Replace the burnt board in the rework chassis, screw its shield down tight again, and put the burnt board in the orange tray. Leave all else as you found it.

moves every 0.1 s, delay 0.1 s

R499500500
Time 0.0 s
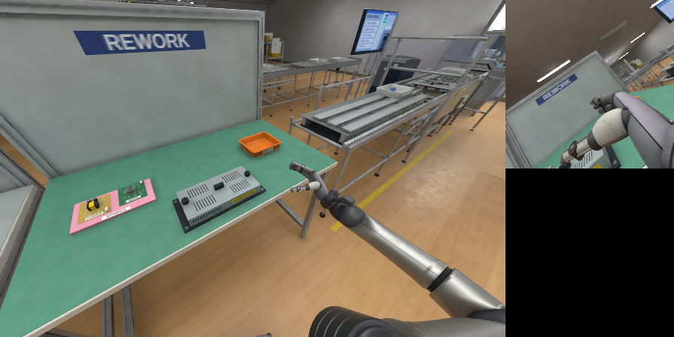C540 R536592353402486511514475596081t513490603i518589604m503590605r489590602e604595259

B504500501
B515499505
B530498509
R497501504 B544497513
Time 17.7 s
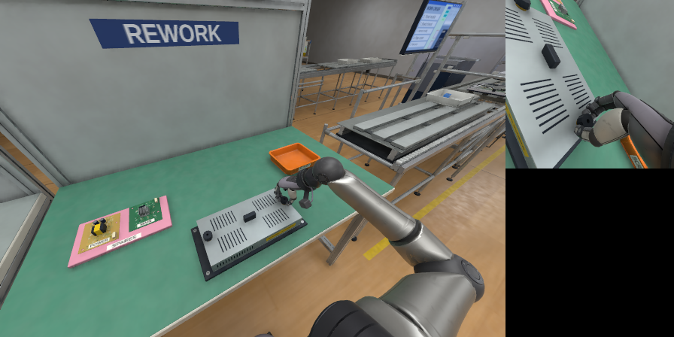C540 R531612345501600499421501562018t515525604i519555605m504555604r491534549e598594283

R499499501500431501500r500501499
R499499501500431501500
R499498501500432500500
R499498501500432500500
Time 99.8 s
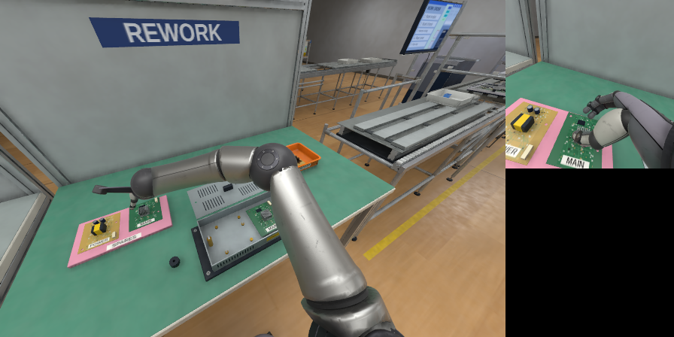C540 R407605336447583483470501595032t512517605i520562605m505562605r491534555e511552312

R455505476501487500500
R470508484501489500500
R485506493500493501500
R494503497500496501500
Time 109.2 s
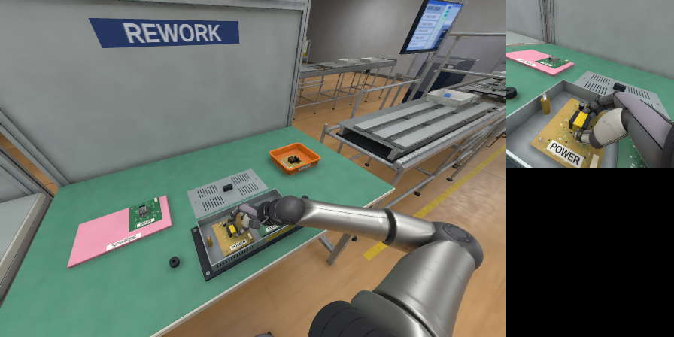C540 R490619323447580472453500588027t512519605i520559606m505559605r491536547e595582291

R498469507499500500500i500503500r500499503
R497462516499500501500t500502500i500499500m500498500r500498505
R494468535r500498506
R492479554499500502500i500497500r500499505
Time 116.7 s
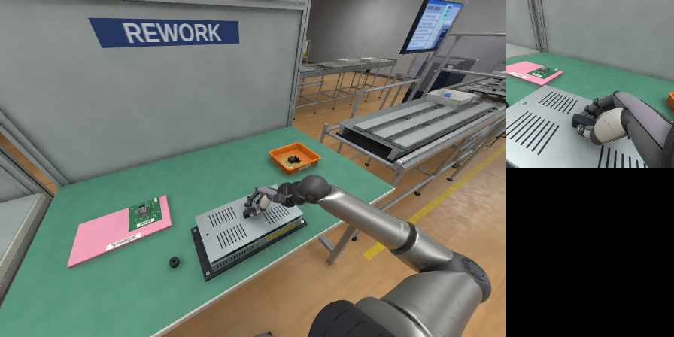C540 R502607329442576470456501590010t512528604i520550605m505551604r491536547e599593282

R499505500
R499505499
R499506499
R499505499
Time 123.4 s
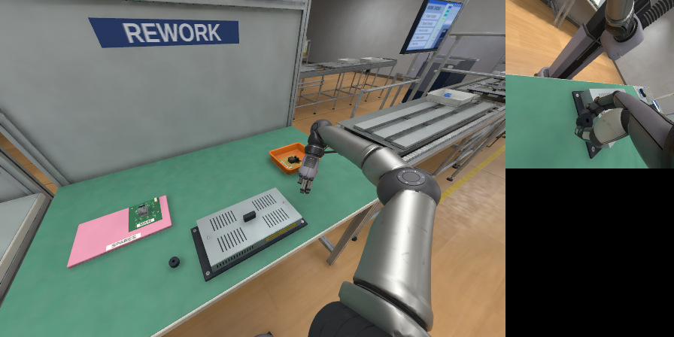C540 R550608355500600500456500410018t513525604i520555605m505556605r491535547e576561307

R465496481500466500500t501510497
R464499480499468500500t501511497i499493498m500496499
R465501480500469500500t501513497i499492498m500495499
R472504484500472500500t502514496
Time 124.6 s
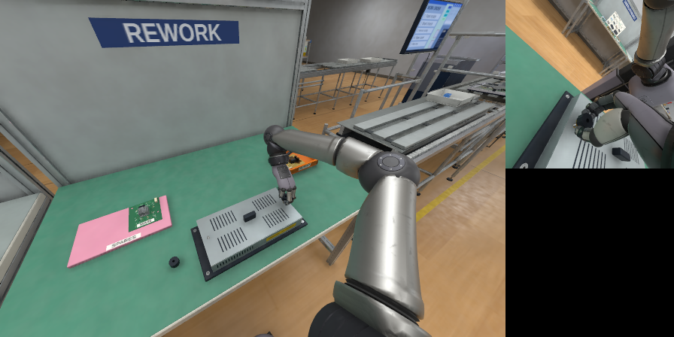C540 R531608345500600500529500404019t513524604i520555605m505556605r491536546e567554311

hold
R499500500
R498502500
R498504500
R499506499
R500506499
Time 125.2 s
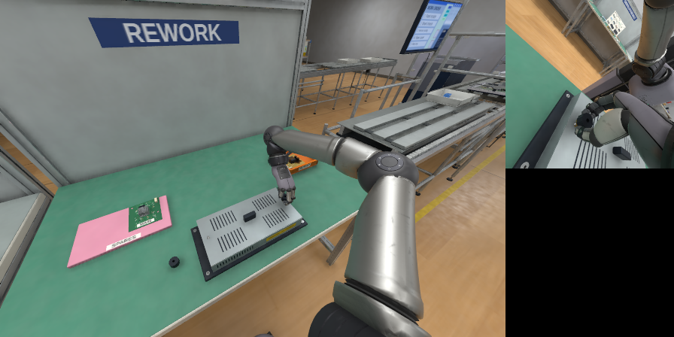C540 R530609345500600500529500404019t513524604i520556605m505556605r491536546e567555311

R500506499
hold
hold
hold
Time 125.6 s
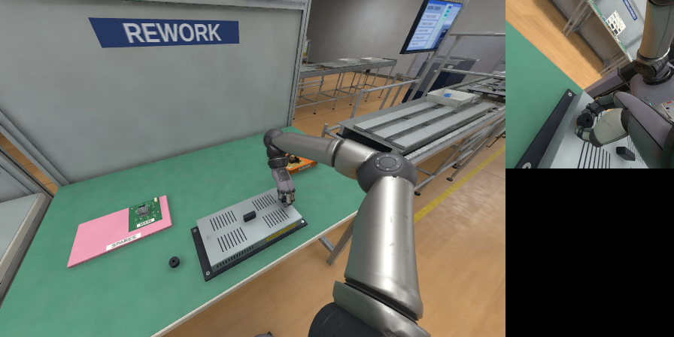C540 R530611345500600500529500404019t513524604i520556605m505556605r491536546e567555311

R499499499500502500500
R500499499500511500500t501511498i499493499m500496499
R501499499500524500500t501511497i499492498
R501499499500540500500
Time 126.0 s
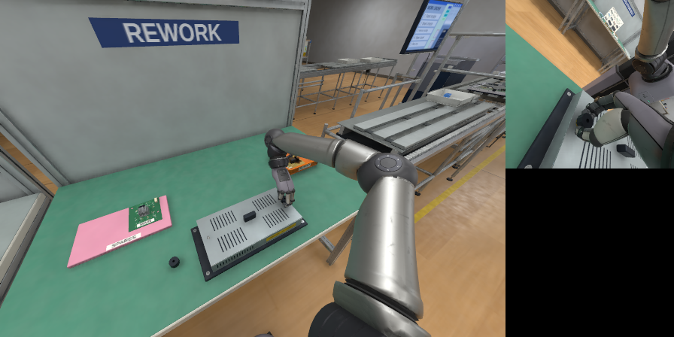C540 R531611345500600500522500402019t512524604i520555605m505556605r491536546e567555311

R500500499500554500500
R500500499500562500500
R500499499500565500500t503512497m500495498
R500499499500565500500t503514496i499492498m500494498
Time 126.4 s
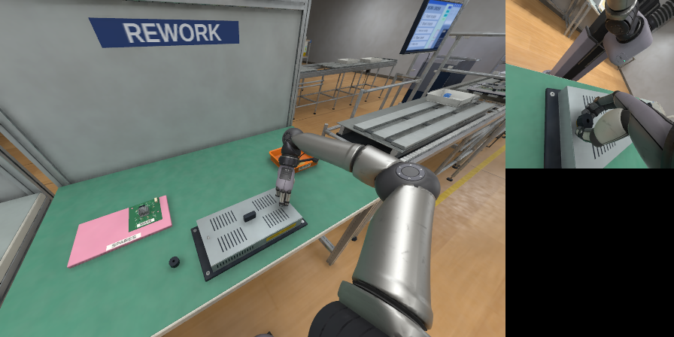C540 R531612345500600500458500409018t512524604i520555605m505556605r491536546e575558307

R499499499500565500500t504516495i499491497
R499500499500565501500m500493497
R498500499500565501500e536567465
R498500499500565501500e526568465
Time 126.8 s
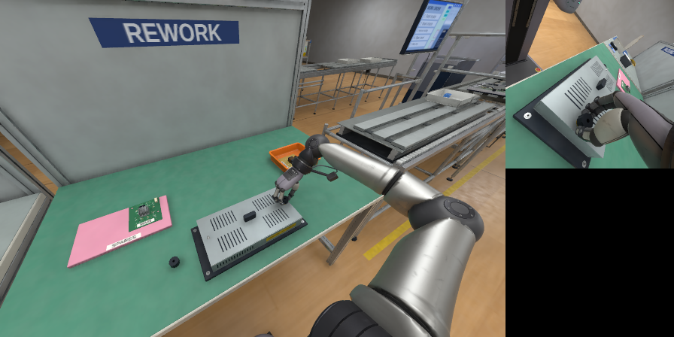C540 R531612345501600500406500467018t512525604i520555605m505556605r491536546e591569296

R499499500500566500500
R500499500500567500500
R499499500501566500500
R499499500501566500500
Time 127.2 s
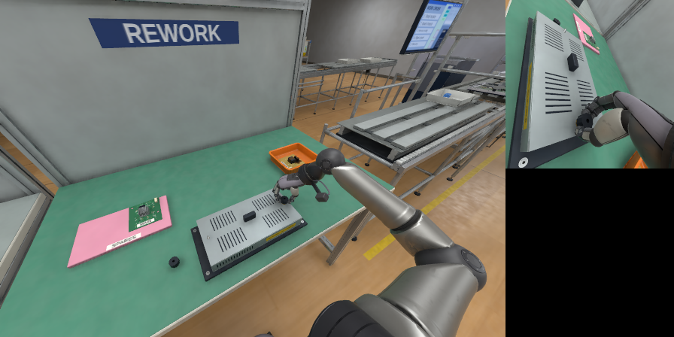C540 R531612345500600499410501545018t513524604i520554605m505555604r491536546e598590285

R499499500500566500500
R499499500500566500500
R499499500501566500500
R499499500501566500500
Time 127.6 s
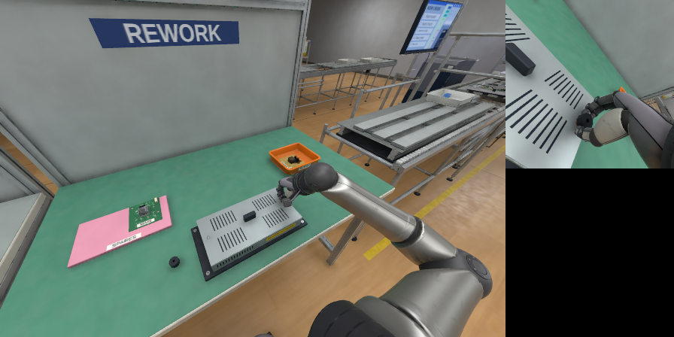C540 R531612345501600499470501595018t513524604i520555605m505555604r491536546e599591283

R499499501501566500500
R499499501501566500500
R500499501501564500500t503517495m499495499e462441537
R500499501501555500500
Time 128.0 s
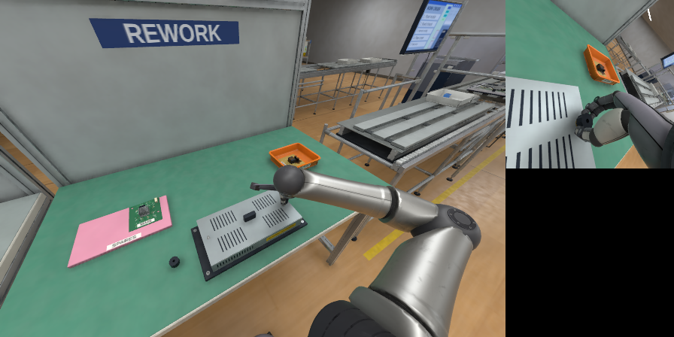C540 R531612345500600499547501588018t513524604i520554605m505555604r491536546e592573295

R500498501501542500500t502513496i499494498m500496499
R500499500500526500500t501505499i500498500m501499500e481478510
Rt500499500i500501500m501501500
R500499500t500499500i500503500m500503500
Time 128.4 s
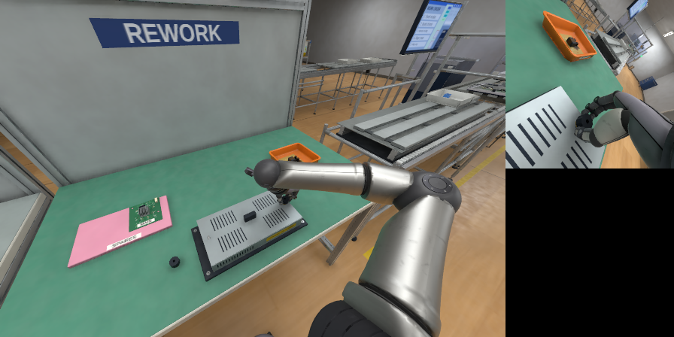C540 R531612345500600500582500557019t513523605i521554605m505555605r491536546e581560303

Rt501498500i500504500m500504500
Rt501497500i500505500m500505500
Rt501495500i500505501m500504500r500499504
Rm500503500r500497505
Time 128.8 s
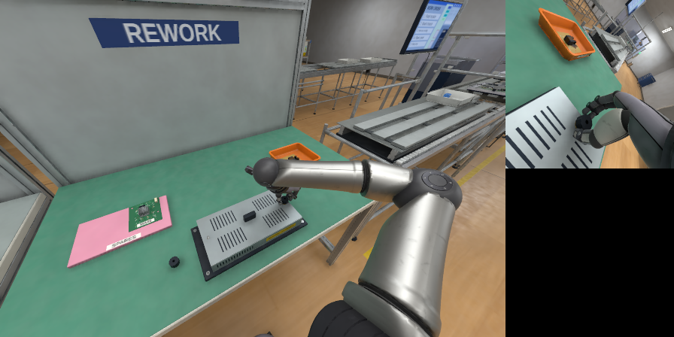C540 R531612345500600500583500555027t513519605i521559605m505559605r491536546e580558303

Rt500497500m500502500r500498506
R499499499500497500500i499501500r500499505
R499499499500486500500r500500504
R499499499500472500500
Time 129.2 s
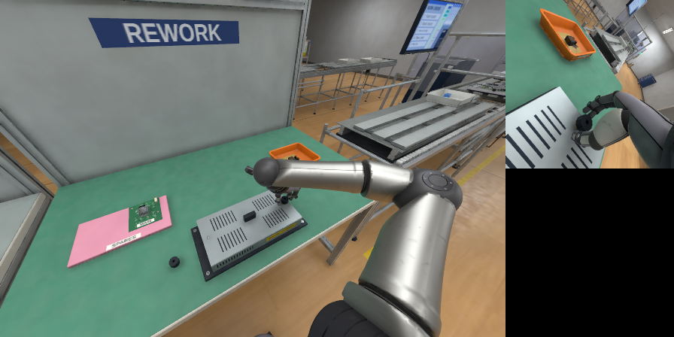C540 R531612345500600500582500557033t513516605i520562606m506562605r491534553e581558303

R500499499500454500500
R500500499500442500500
R499500499500435500500
R498500499501433500500e528574461
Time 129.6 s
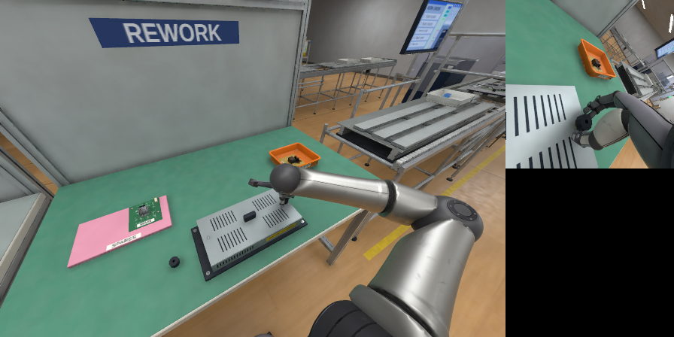C540 R531612345499600499539501592033t513516605i520562606m506562605r491534555e590569296

R499499500501432500500
R500499500501432500500
R501499500501432500500
R500499500501432500500
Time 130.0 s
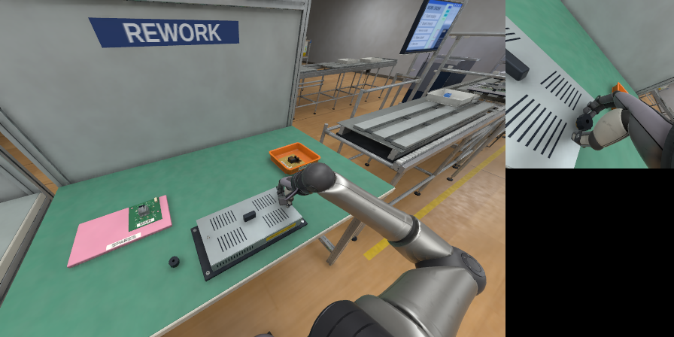C540 R530611345500600499458501591034t513516605i520562606m506562605r491534555e598591284

R500499500501432500500
R499499500501432501500
R499499500501432501500
R499499500500431501500
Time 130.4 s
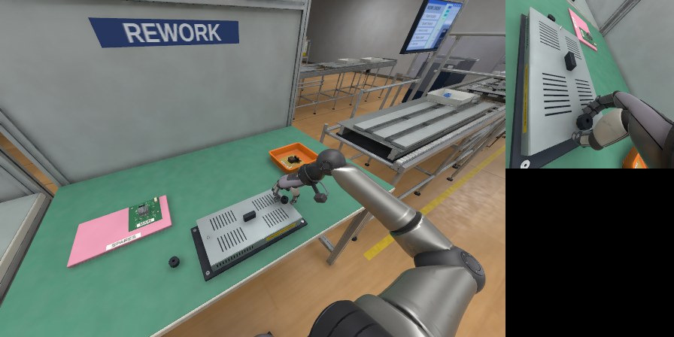C540 R531611345501600499405501531034t513516605i520562606m506562605r491534555e598591285

R499498500500432501500
R499499500500432501500
R498499500500432501500
R498499500501432501500
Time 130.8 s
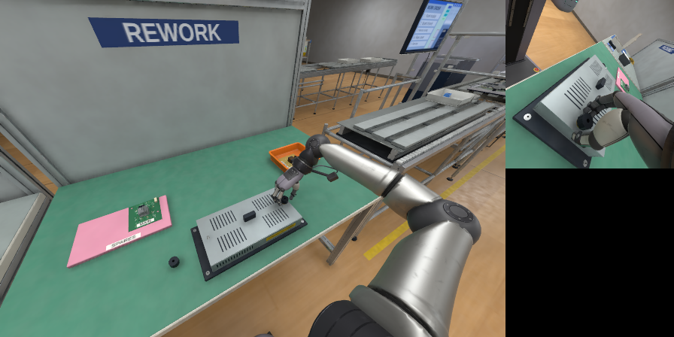C540 R531611345501600499413500450034t513516605i520562606m506562605r491534555e591571296

R498499499500432501500
R498499499500435501500e460484526
R499499499500446500500
R499499499500460500500t500507500i500493500m500494500
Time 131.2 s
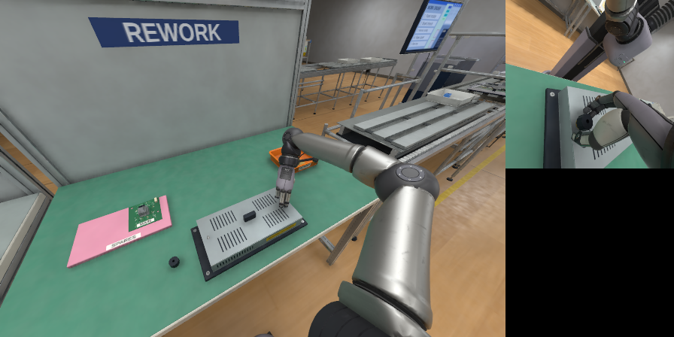C540 R531611345500600500477500403034t513516605i520562606m506562605r491534555e575559307

R500499499500477500500t500513500i500488500m500488500
R499499499500493500500t500503500i500498500m500499500
R499499499501511500500t500508498i500496499m500497499r500500499
R500500500501528500500t501513495i499494497m499495497r500500498
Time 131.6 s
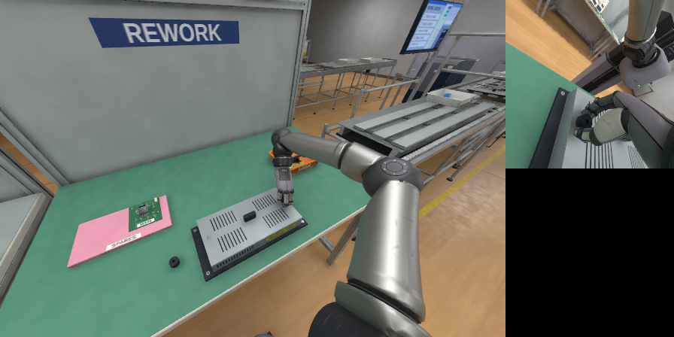C540 R531611345500600499502499400022t513522605i520556606m506557605r491534555e570557311

R500500499500546500500t501517494i499491497m499492497
R500499499500558500500t502515495i499491497r500500498
R500499499500565500500t502515496r500500498
R500499499500567500500m500493498r500500498
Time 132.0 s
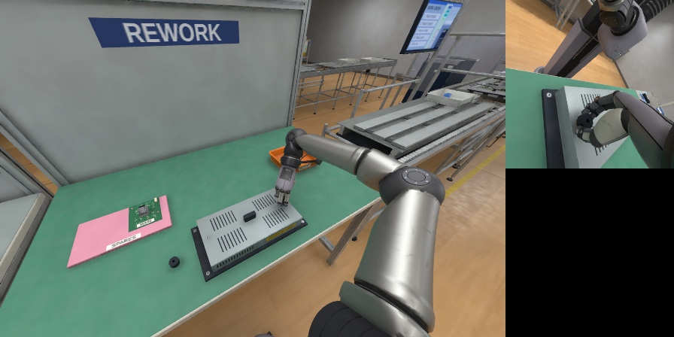C540 R531612345500600500449500414018t512525604i520555605m505556604r491534553e577560306

R499499499499568500500r500500498
R499499499499568500500
R498499499500568501500m500492497r500500498e530565463
R498499499500568501500
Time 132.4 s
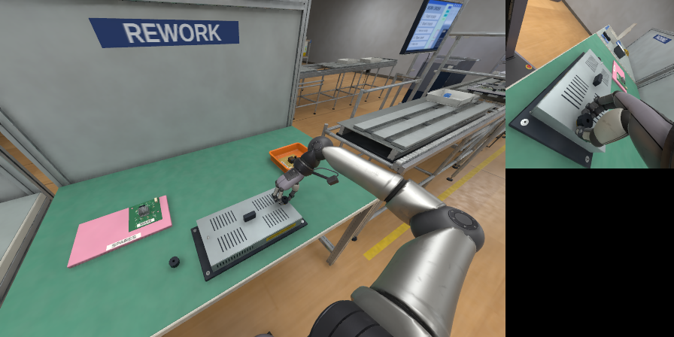C540 R531612345501600500402501479018t512525604i521555605m505556605r491534551e593573294

R499499500500569500500t503516495i498492498m500494498r500501498
R499499500500569500500
R499499500501569500500
R499499500501568500500r500501499
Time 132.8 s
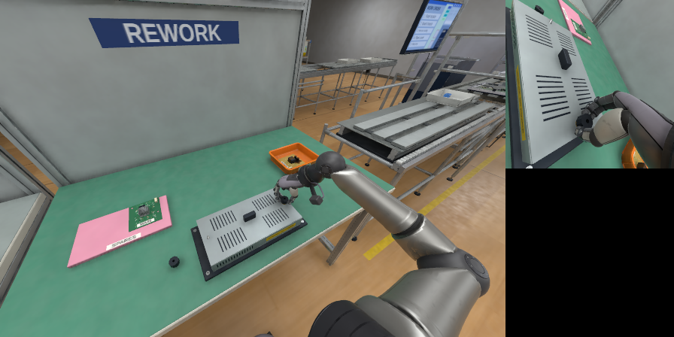C540 R531612345501600499419501559018t513524604i520555605m505555605r491535548e598591284

R499499500500568500500
R499499501500568501500
R499500501501569501500
R499500501501569500500
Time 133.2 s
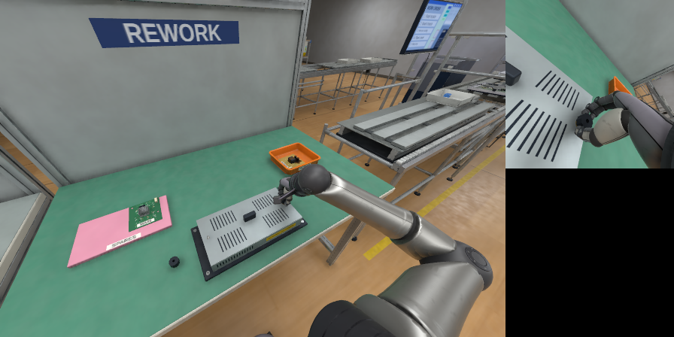C540 R531612345500600499489501599018t513524604i520555605m505555605r491536548e598587285

R499500500501569499500e467438542
R500499501501565499500
R500499501501555499500
R500499500500541500500t501510497i499494498m500496498e470467519
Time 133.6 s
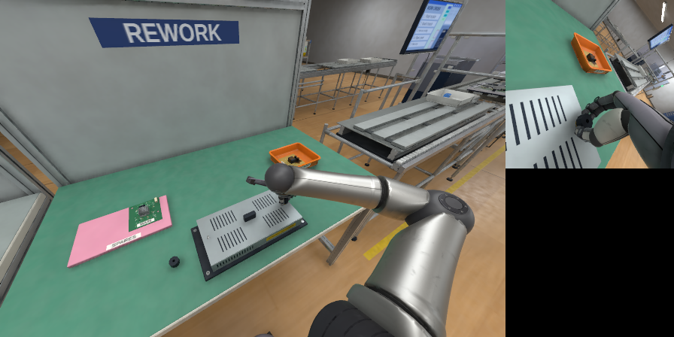C540 R531612345500600500564500577018t513524604i520555605m505555605r491536548e588568299

R500499500500524500500t500503500i500499500m500499500
Rt500499500i500501500m500501500
Rt500499500i500503500m500503500
Rt501498500i500504500m500504500
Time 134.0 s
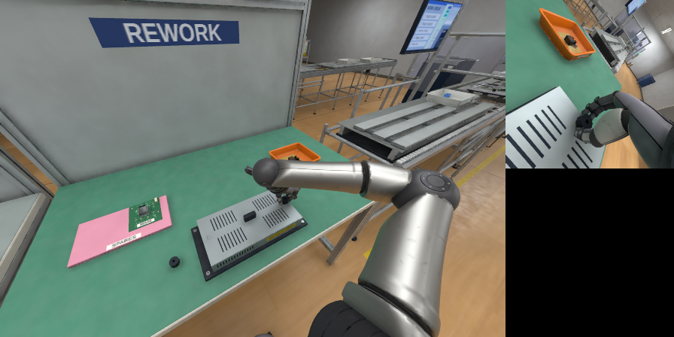C540 R531612345500600500583500555021t512521605i520556605m505555605r491536548e580559304

Rt501496500i500506500m500506500r500500501
Rt501495499r500499504
Rt500496500r500498505
Rr500499505
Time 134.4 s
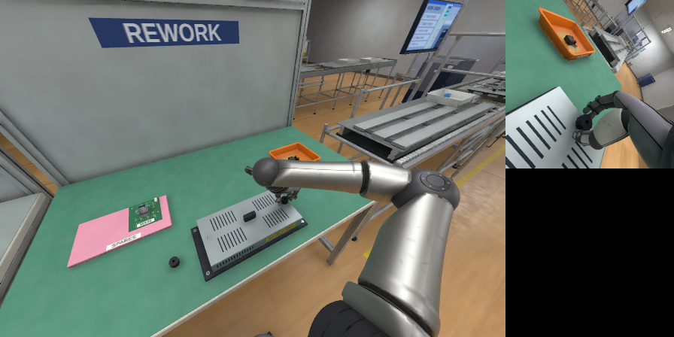C540 R531612345500600500583500555031t513517604i520561605m505561605r491535550e580559304

R499499499500494500500r500499504
R499499499500483500500
R500500500500466501500
R500500499500450501500t500501500r500500501
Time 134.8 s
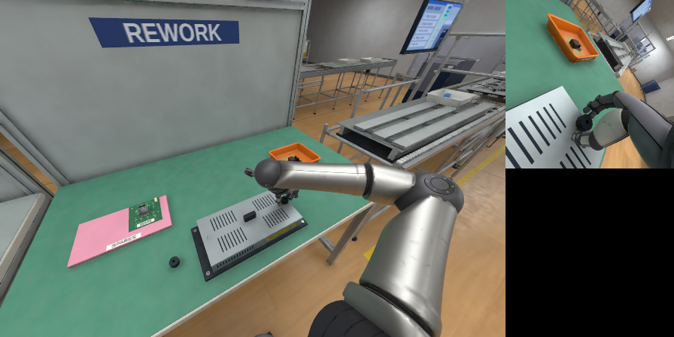C540 R531611345500600500576500565034t513516605i520562605m505562605r491533555e582560303

R500500499500439500500
R499499499501434500500
R499499499501432500500
R499499499501432500500
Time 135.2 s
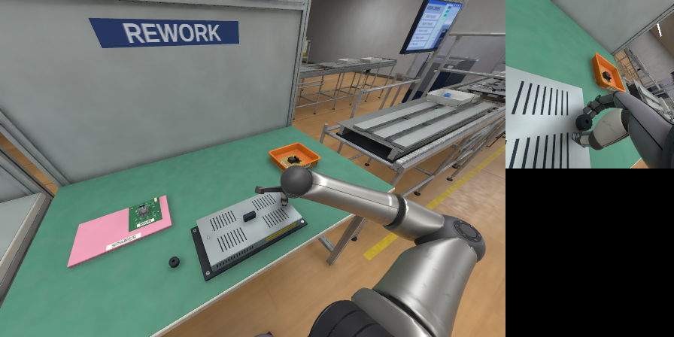C540 R530612345499600499513501599033t513516605i520562605m505562605r491533555e594578292

R500500500501432500500
R500500500501432500500e504517485
R500500500501432500500
R499499500501432500500
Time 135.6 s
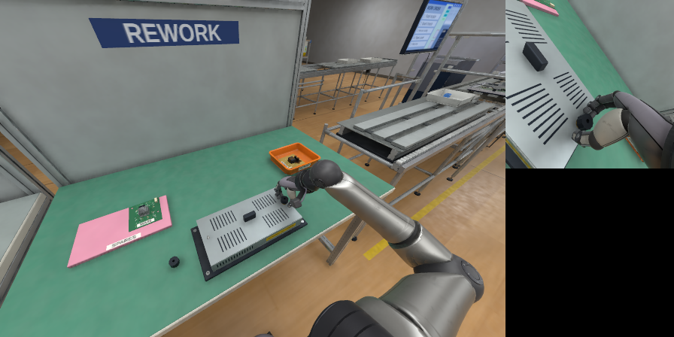C540 R531612345500600499436501577033t513516605i520562605m505562605r491533555e598595282

R499498500501432500500
R499498500501431501500
R499499500500431501500
R499499500500432501500
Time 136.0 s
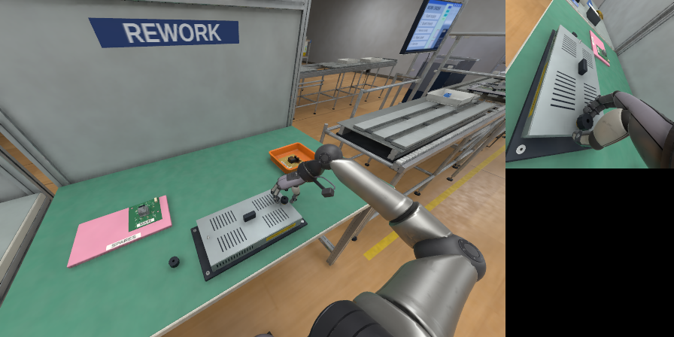C540 R531612345501600500400501504033t513516605i520562605m505562605r491533555e597586288

R499499500500432501500
R499499500500432501500
R498499500500432501500
R498499500500432501500
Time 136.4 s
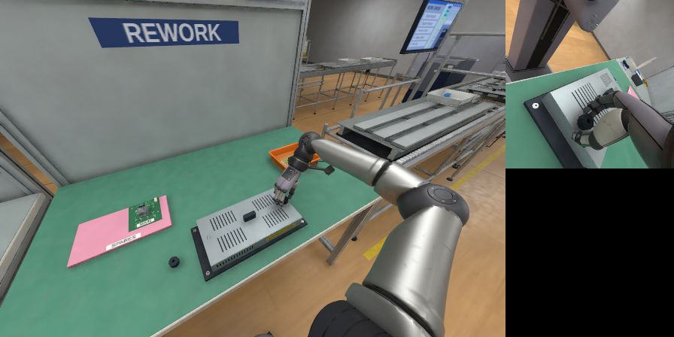C540 R531612345500600500430500428033t513516605i520562605m505562605r491533555e586565300

R498499499500438501500
R499499499500449500500
R499499499500466500500t500509500i500492500m500493501
R500499499500482500500t500512500i500488500m500489501
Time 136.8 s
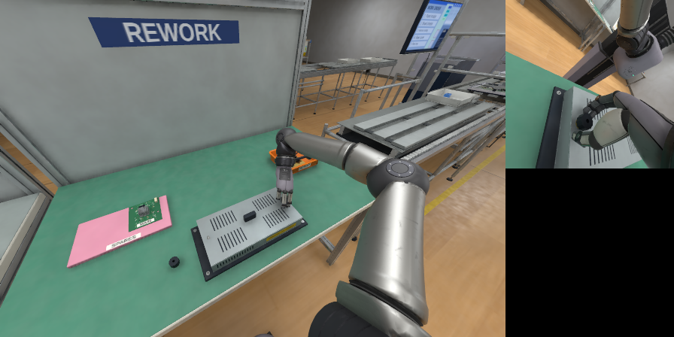C540 R531612345500600500494499400032t513517605i520562605m505562605r491533555e572557309

R500499499500499500500t500507500i500493500m500494500
R499499499501515500500t500506498i499498499m500498498
R499500499501533500500t501512496i499496498m500496497r500500498
R500499499500550500500t502518494i499493498m500493497
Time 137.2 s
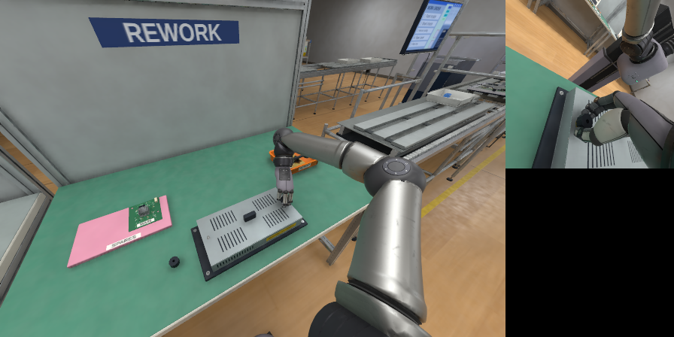C540 R531612345500600500493500400020t512523605i520556605m505556605r491533555e570557310

R500499499500562500500t502516495i499493498r500500497
R500499499500567500500t502516495i499492498m500492497
R499499499500568500500r500500498
R499499499499567500500t503515495i498491497r500500498
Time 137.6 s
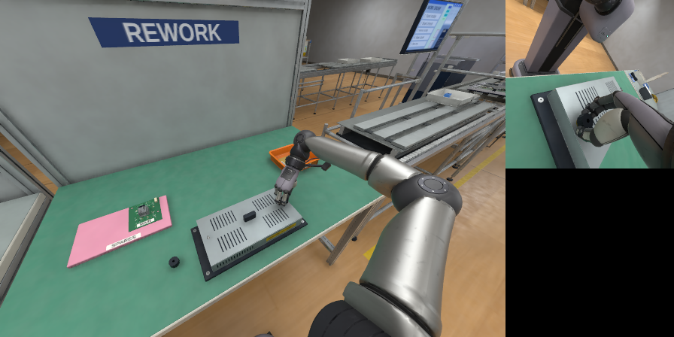C540 R531612345500600501428501431018t512525604i521555605m505556605r491534552e582561303

R498499499499567501500r500500498e537567464
R498499499500568501500e525570466
R499499500500569500500t504516495r500501498
R499499500500569500500
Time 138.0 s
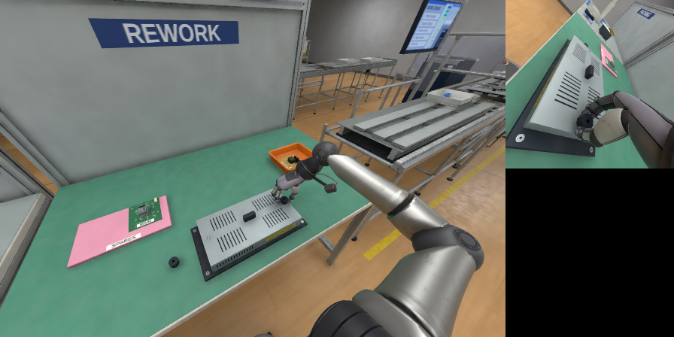C540 R530612345500600500400500506018t512524604i520554605m505555605r491534550e595582290

R499499500500569500500
R499499500500569500500i499493498m500493498r500501498
R499499500500568500500
R499499500501568500500
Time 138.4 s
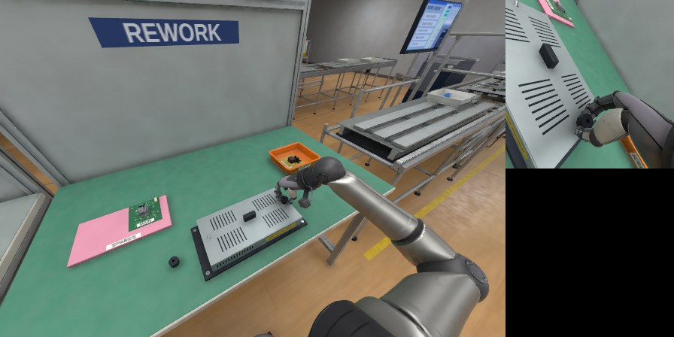C540 R531612345501600499438501578018t513524604i520555605m505555605r491535548e598593282

R499499500501568500500
R499499501501569500500
R499499501501569500500
R500499501501569500500e464431540
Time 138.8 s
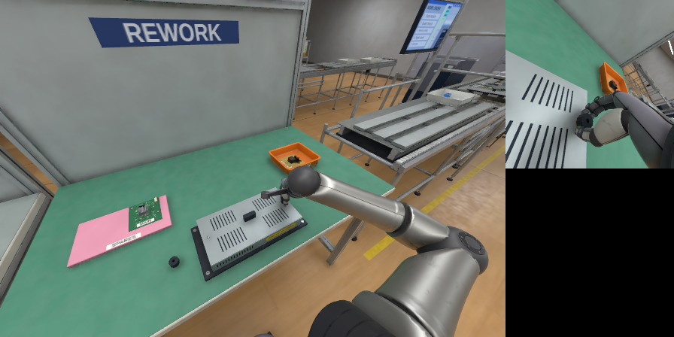C540 R531612345500600499516501599018t513524604i520555605m505555605r491535547e596582289

R500499501501562500500
R500499500501551499500
R500499500500536500500t501509498i499496499m500497499
R500499500500520500500t500501500i500501500m500501500e484482507
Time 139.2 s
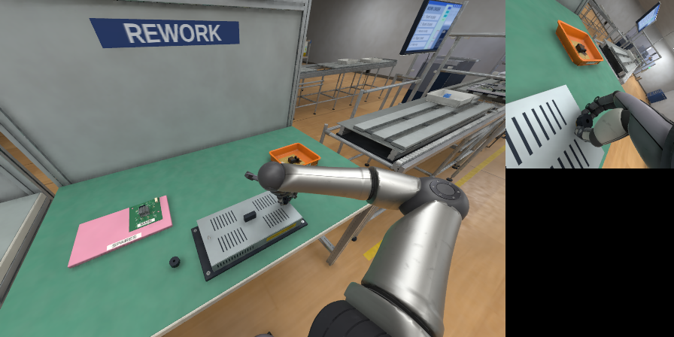C540 R531612345500600500577500564018t513524604i520554605m505555605r491535547e584562301

Rt500499500i500502500m500502500
R500499500t501498500i500503500m500503500
Rt501497500i500504500m500504500
Rt501495499i500505500m500505500r500499502
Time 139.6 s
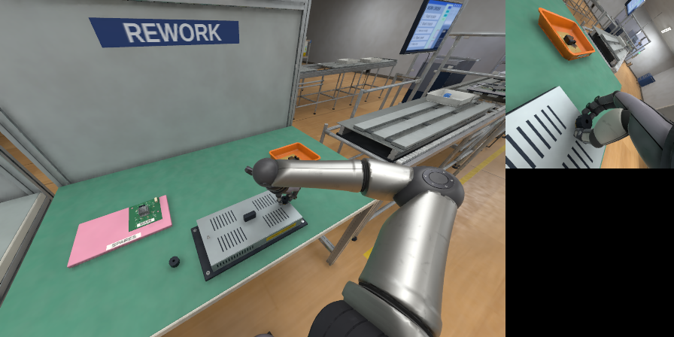C540 R531612345500600500584500555024t512521605i520557605m505557605r491535547e580557303

Rt500495499m500504500r500499504
Rt500497500i500503500r500499505
R499499499500494500500r500499505
R499499499500482500500r500500504
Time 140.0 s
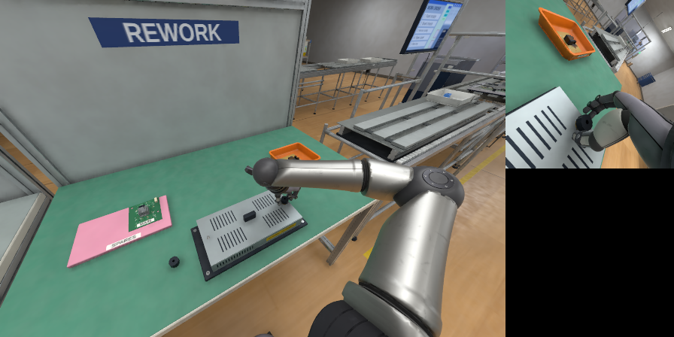C540 R531612345500600500583500555033t513516604i520561605m505562605r491534552e580557303

R500500499500466500500r500500503
R500500499500450500500
R499500499500439500500
R499499499500434500500e535578463
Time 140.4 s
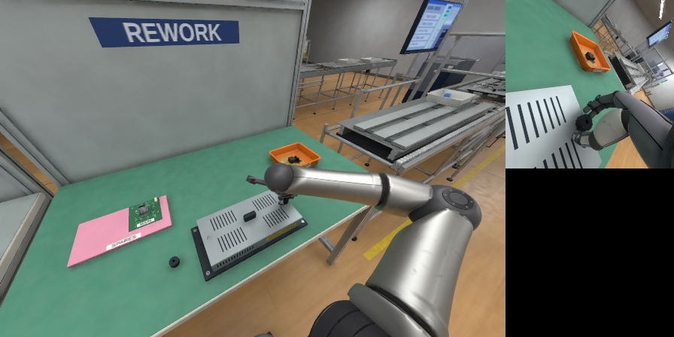C540 R531612345500600499552501586033t513516605i520562605m505562605r491534555e588564298

R499499499500432500500
R500499500501432500500
R500499500501432500500
R500500500501432500500
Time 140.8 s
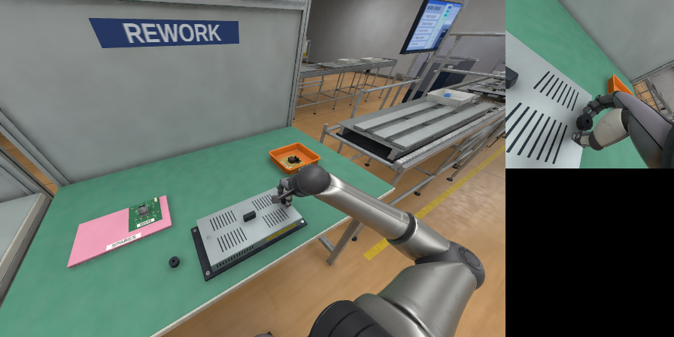C540 R530612345500600499472501596033t513516605i520562605m505562605r491534555e597589286

R500500500501432500500
R500499500501432501500
R499499500501432501500
R499499500501432501500
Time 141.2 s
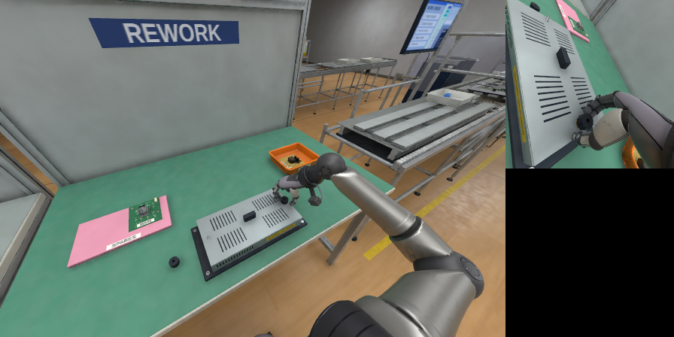C540 R531612345500600499410501544033t513516605i520562605m505562605r491534555e598593283

R499499500501432501500
R499498500500432501500
R499498500500432500500
R498498500500432500500
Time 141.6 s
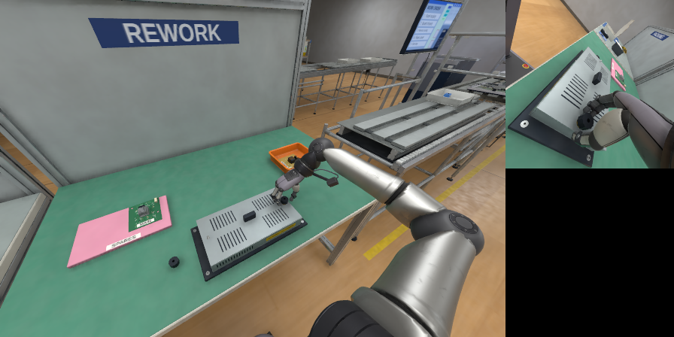C540 R531612345501600500407500463033t513516605i520562605m505562605r491534555e593575294

R498499499500432501500
R498499499500432501500
R498499499500438501500
R498499499500449500500
